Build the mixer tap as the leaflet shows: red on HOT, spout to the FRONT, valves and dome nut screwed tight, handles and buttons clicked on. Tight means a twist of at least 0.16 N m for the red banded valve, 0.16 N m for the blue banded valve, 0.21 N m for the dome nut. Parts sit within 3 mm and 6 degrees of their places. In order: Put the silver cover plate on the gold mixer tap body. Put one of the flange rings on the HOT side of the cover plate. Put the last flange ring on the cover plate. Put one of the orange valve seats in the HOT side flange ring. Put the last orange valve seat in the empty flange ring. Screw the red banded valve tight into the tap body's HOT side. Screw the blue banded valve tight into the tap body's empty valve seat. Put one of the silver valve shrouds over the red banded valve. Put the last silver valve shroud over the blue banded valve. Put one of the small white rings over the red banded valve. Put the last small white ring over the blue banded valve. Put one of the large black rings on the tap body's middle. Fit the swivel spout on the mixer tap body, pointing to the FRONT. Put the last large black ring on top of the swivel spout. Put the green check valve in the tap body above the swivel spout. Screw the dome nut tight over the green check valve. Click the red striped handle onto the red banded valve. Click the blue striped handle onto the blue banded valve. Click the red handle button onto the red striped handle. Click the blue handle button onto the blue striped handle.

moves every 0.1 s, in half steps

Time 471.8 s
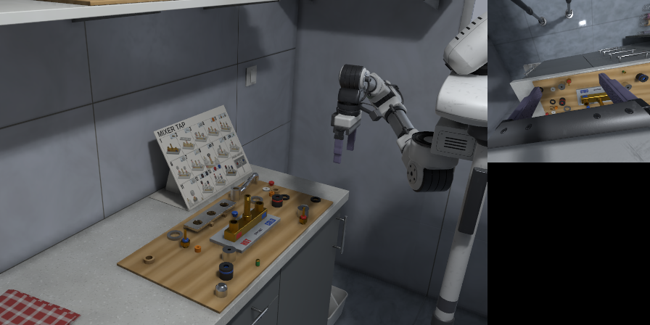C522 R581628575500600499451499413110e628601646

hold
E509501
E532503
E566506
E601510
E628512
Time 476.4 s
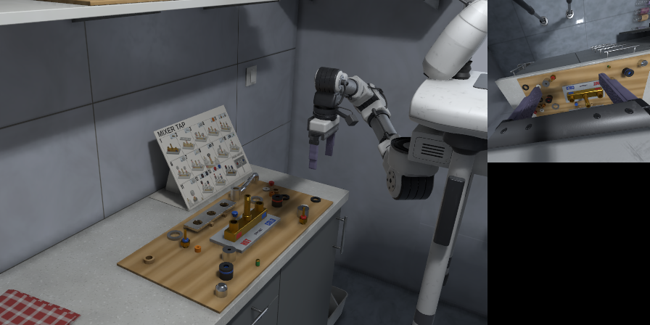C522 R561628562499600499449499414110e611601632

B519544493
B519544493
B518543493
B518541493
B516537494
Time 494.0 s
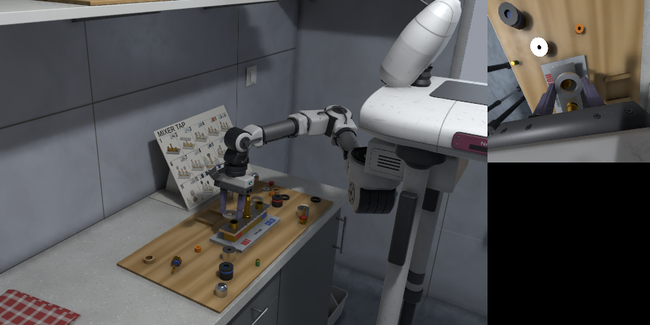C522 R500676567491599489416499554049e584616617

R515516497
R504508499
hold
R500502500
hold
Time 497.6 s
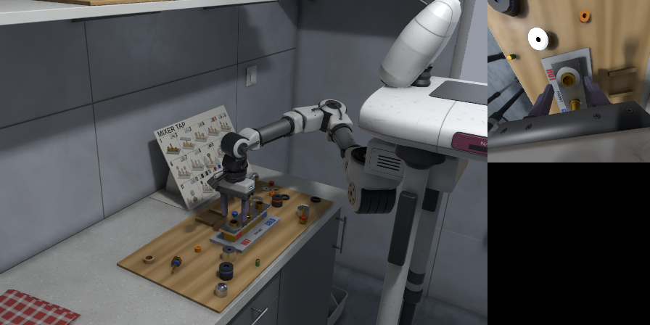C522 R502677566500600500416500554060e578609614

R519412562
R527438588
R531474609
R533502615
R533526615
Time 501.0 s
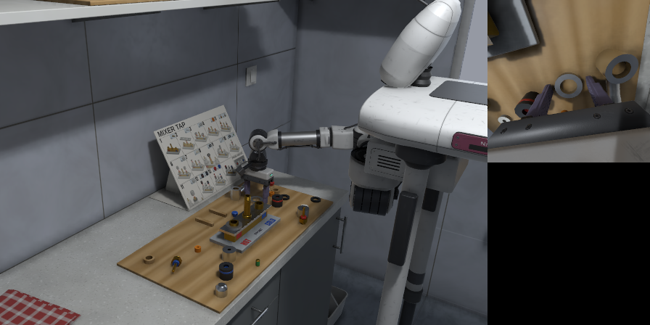C522 R522698635500600500416499555065e610630618

R500500500500500500460
hold
hold
R500500500500500500460
R500500500500500500490
R500500500500500500490
R500500500500500500490
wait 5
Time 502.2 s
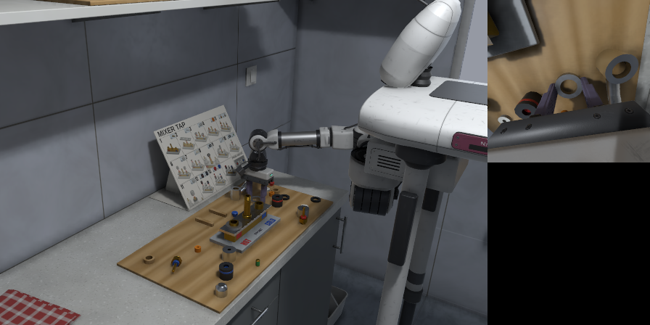C522 R522698635500600500416499555045e610630618

R501478494
R501452483498500501500
R501430451495500503500
R503426417491500504500
R503428395489500505500
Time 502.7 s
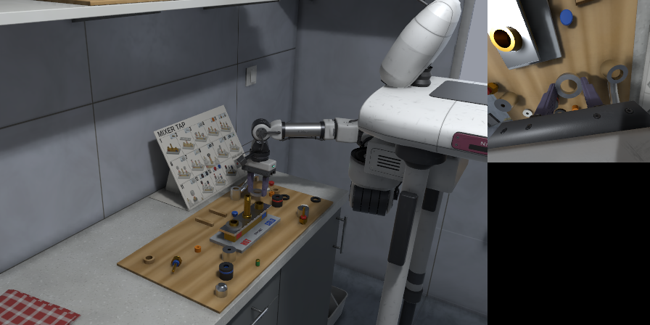C522 R522684623497600497416499555045e613625617

R503436388487500506500
R504452390488500508500
R504472397487500506500e515502497
R504496426491500504500e510514501
R501514458494500502500
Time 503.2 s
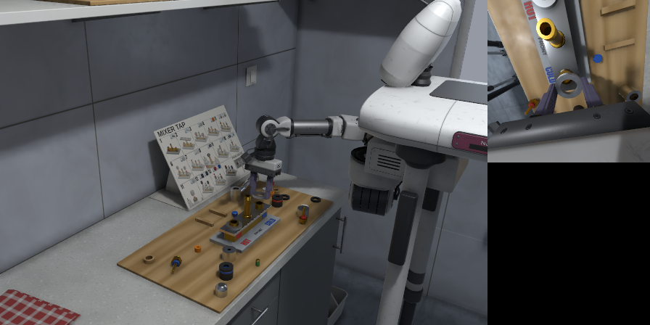C522 R523676599492599488416500555045e617623615

R499516484
R500510493
hold
hold
hold
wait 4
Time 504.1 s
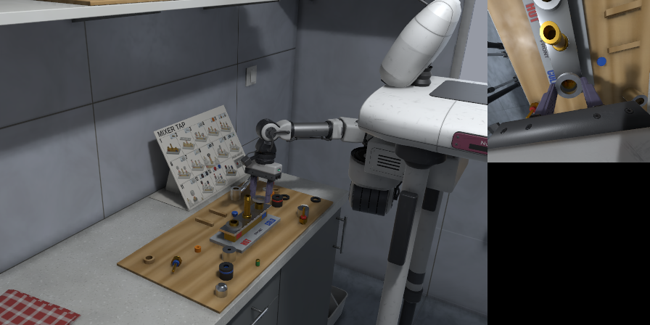C522 R523678598492599487416500555045e617624615

R497504499
R497510499501500502500
R498512497
R498508497
R498506497
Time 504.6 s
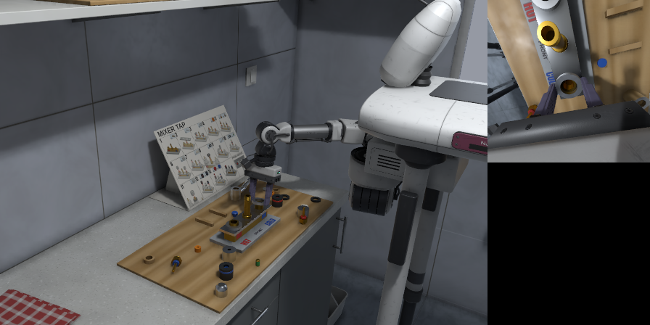C522 R522680597491599488416499555045e617625616

R498506497
R498506497502500499500
R498508497507500496500
R499506498515500490500
R500504500522500486500
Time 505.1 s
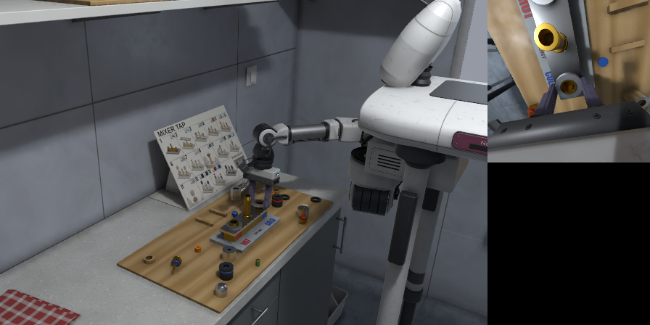C522 R522682597496600495416499555045e614623616

R500502500515500490500
hold
R500500500
hold
R500500500502500499500
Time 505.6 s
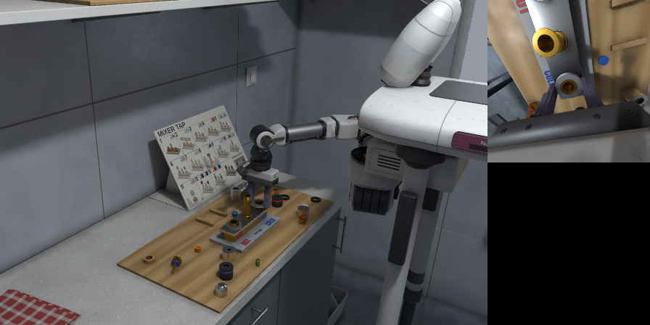C522 R522682597499600500416499555045e611619616

hold
hold
R500510500500500500515
R500516500
R500514500
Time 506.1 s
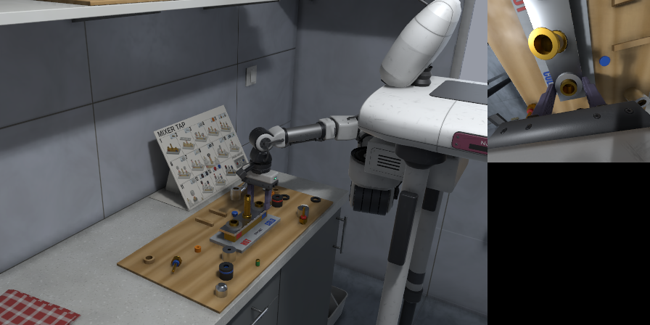C522 R522684597500600500416499555051e610620616

hold
hold
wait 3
R500474500
R496444498500500500473
R487410487500506500500
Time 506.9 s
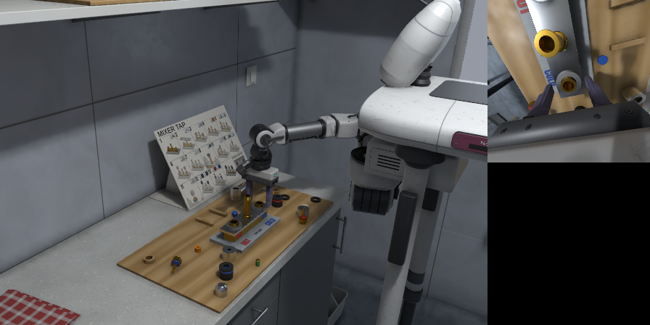C522 R522679597500600500416499555060e610618616

R471398471500514500500
R446414447500530500500
R423446426500542500500
R410488413500548500500e382474496
R408520412500548500500e376510500
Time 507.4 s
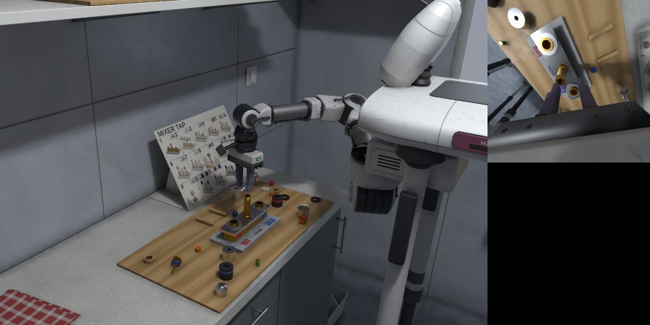C522 R507662583500600501434499575033e591605614

R411544412498548501500e377520495
R413556416498546501500e381512483
R417566418500546500500e385512475
R421574423501544502500
R428576430501540502500
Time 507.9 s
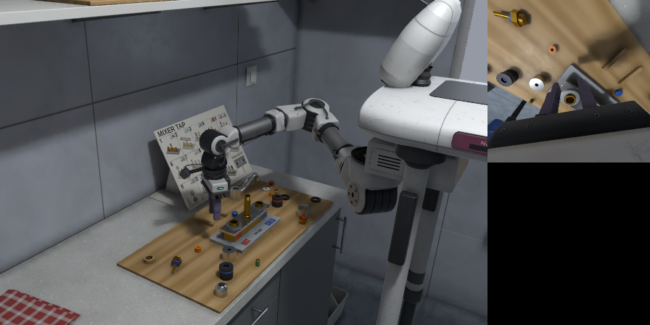C522 R485676562500600500470500595033e561609609

R439574440499534503500
R458558458499524503500
R476542478498512501500
R490522492500504500500
R496510498
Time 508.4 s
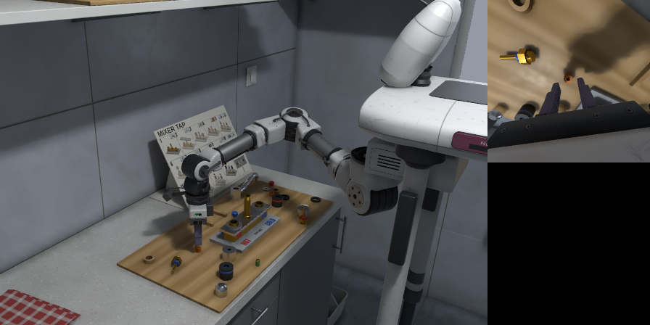C522 R475689552500600500487500599033e547615604

R497504499
hold
hold
hold
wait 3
R502510499
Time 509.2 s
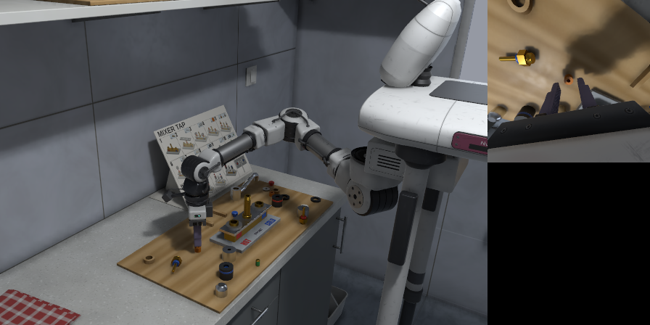C522 R475690552500600500487500599033e546615604

R502522499
R502530499
R500528500498502501500
R500518500
hold
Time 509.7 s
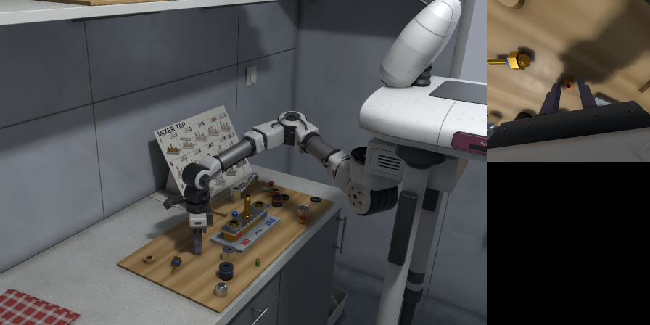C522 R475696552500600500488500599033e546618604

hold
R500500500500500500467
hold
hold
hold
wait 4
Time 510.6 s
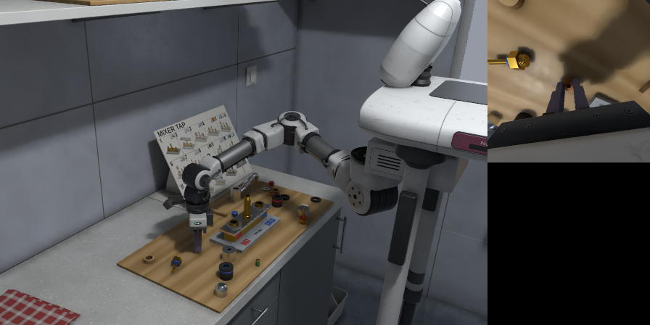C522 R475696552499600500488500599018e546618605

R501480502
R508458504501500502500
R529436515501500504500
R552426528498500508500
R574430540498500511500
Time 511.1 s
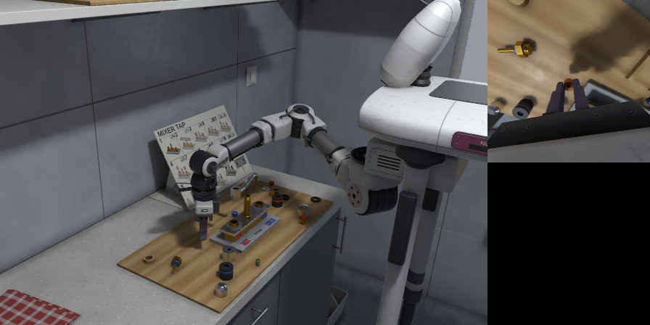C522 R481685555496600500488500599018e555611607

R586444547499500513500
R585462545499500513500
R575476542498500511500
R553492530498500508500
R533506517
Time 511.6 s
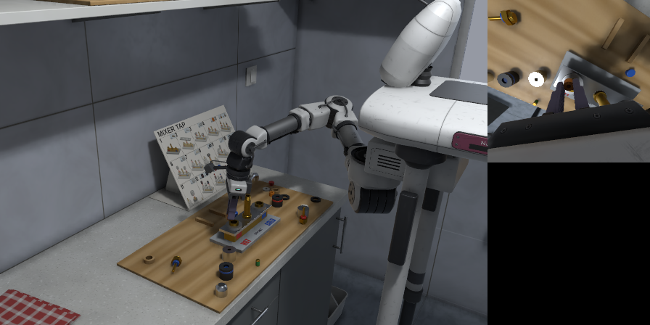C522 R500675565485599498488500599018e584607614

R514508507
R505506504
R501502502
hold
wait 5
R500504500
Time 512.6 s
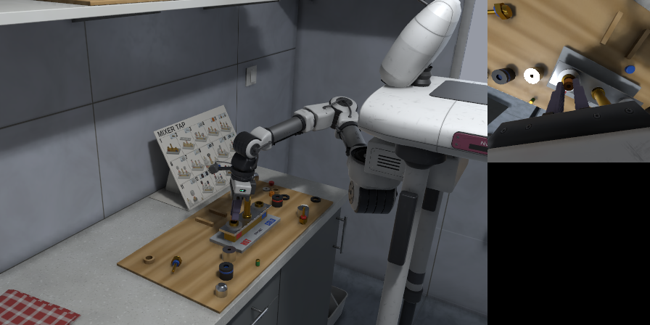C522 R502677566485599498488500599018e586608615

R499508498
R500510500
R503508501
R503506501
R504506499
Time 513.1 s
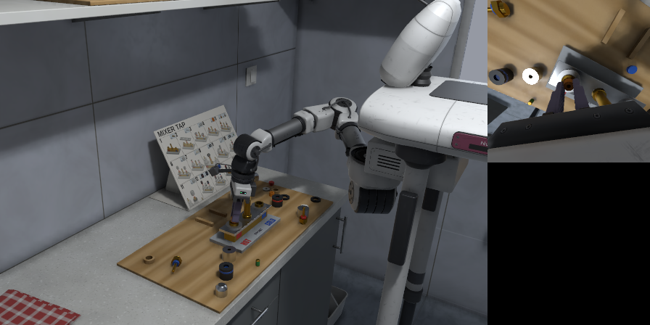C522 R502678566485599498488500599018e586609615

R503506501501500497500
R503506501500500493500
R500504500502500482500
R497504499504500473500
R497504499503500479500
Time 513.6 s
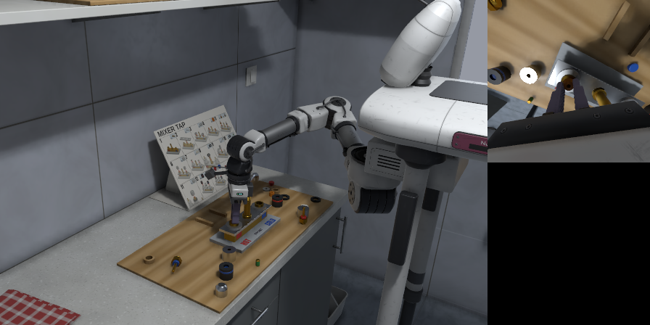C522 R502680566496600500488500599017e579607614

hold
hold
hold
hold
R498500501500500500512
hold
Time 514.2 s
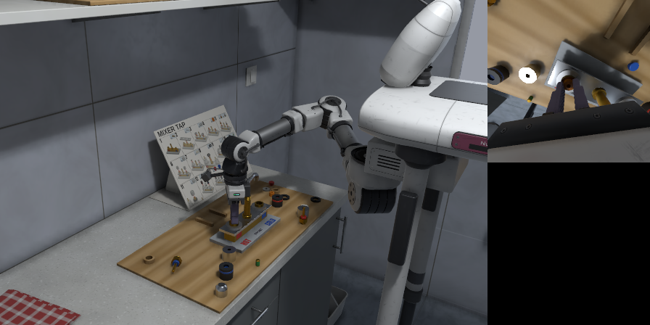C522 R502680566500600500488500599017e577607613

R500502500
hold
hold
hold
hold
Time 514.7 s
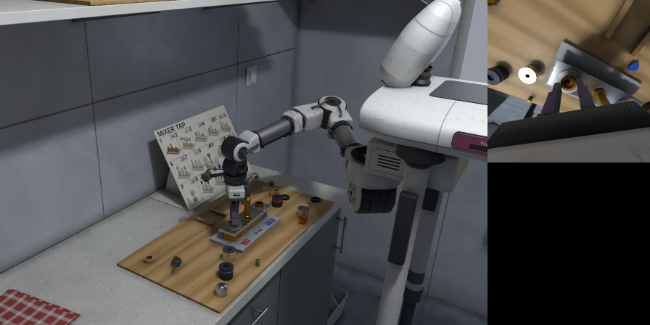C522 R502680566500600500488500599029e577607613

hold
R501472502
R504442509500498500504e516490499
R514414532500490500500e537510509
R525408560500482500500e556516513
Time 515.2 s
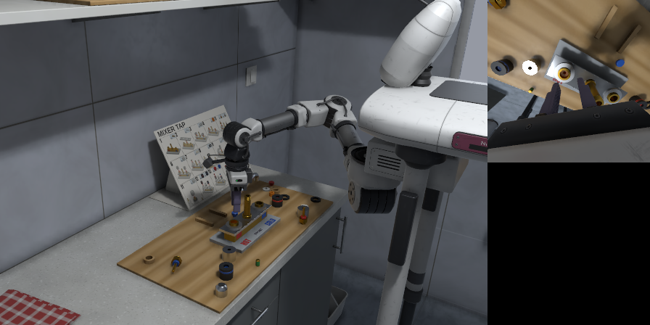C522 R504668570499600500484500599033e581607614

R538428590500472500500
R549460611500464500500
R554494622500460500500e596520504
R554516625500460500500e587528501
R552532623502462499500e577538500
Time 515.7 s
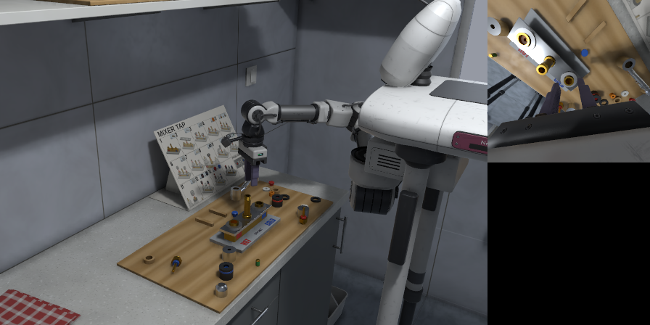C522 R516662599499600500454500589033e603612616

R550542620502462499500
R549550618500464500500
R548556617500464500500
R549562614502464499500
R545566609502466499500
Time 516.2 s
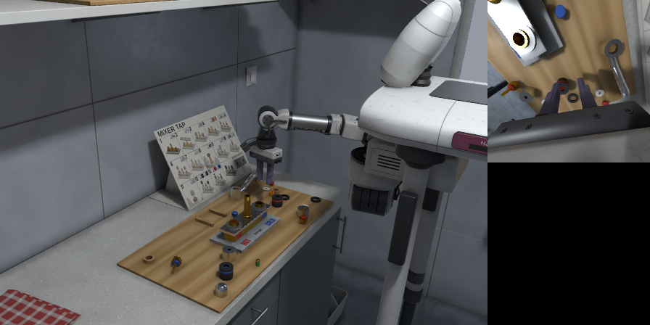C522 R529676629500600500428500570033e617624615

R542568600503468501500
R537566588501470502500
R526552565500478500500
R514538539
R505520516503496501500
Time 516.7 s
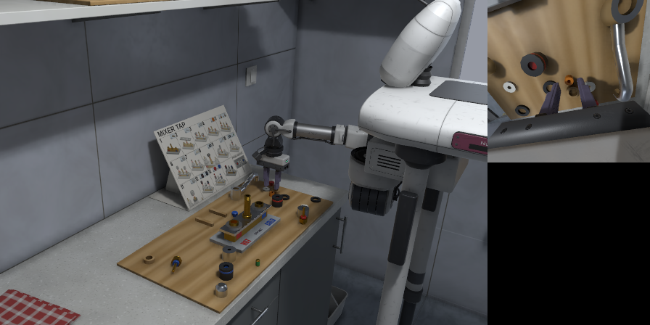C522 R537690645500600499417500556033e621633615

R502510506
hold
hold
hold
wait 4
R503510501
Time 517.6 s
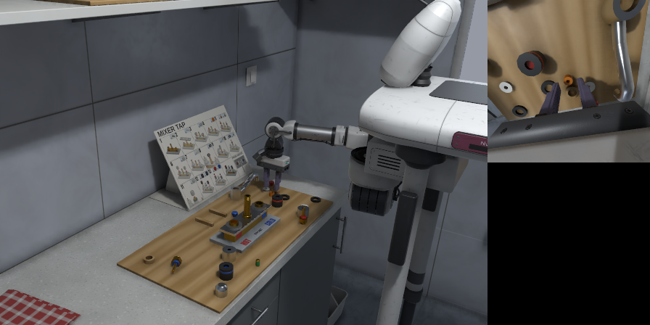C522 R537690646499600500417499555033e622633615

R504522499
R503530501
R500528500
R500516500
hold
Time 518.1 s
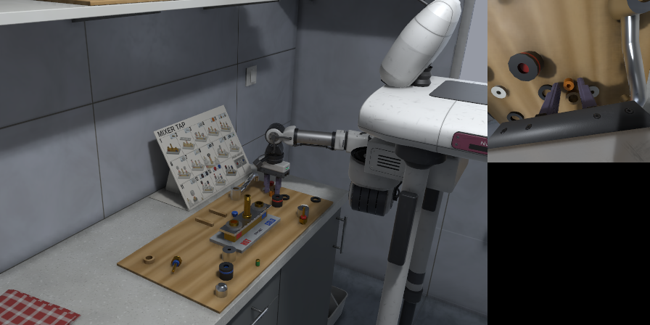C522 R537696646499600500417499555033e622636615

R500500500
R500500500499500498467
R500502500
R500502500500500500500
hold
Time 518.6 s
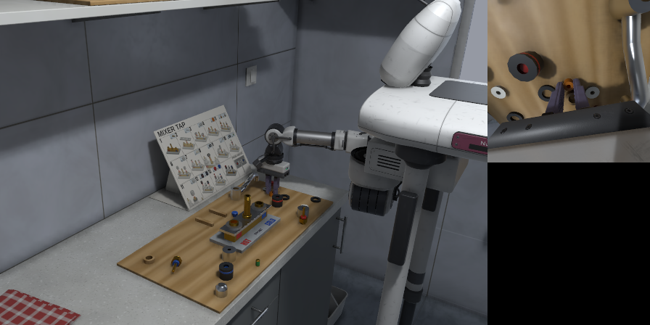C522 R537696646500600500417500555018e622636615

hold
hold
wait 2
R498480494
R495458482498500501500
R486444449497500502500
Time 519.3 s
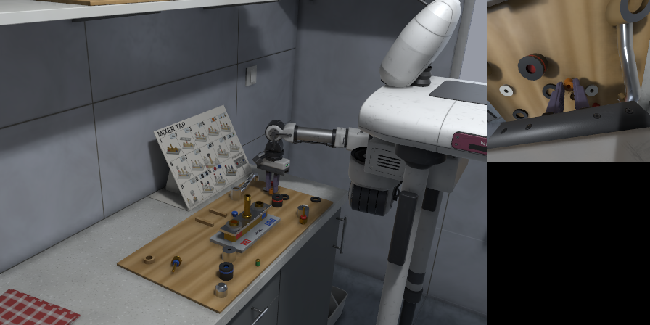C522 R537691643499600500417499555018e622634615

R477442417493500504500
R470448396492500505500
R468452389491500504500
R467460385491500504500
R466464383492500505500
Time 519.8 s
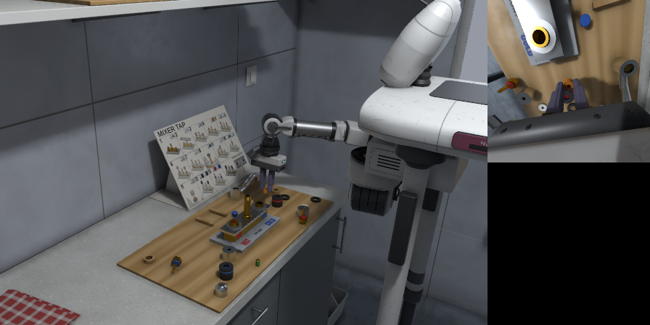C522 R528679616495600493417499555018e621629615

R468474389490500507500
R472482403492500505500
R479496432492500503500
R487504458e484512505
R494506480
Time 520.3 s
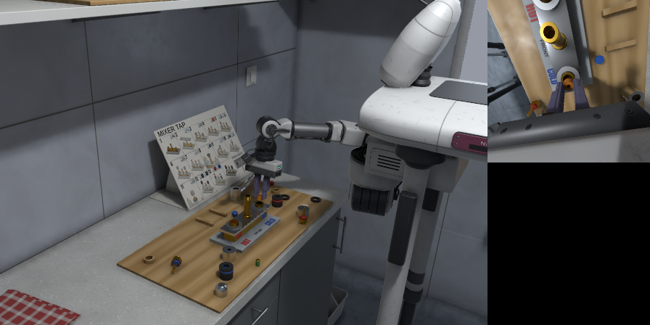C522 R523676598492599488417500555018e616629616

R496504491498498501500
hold
hold
hold
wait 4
R500506500
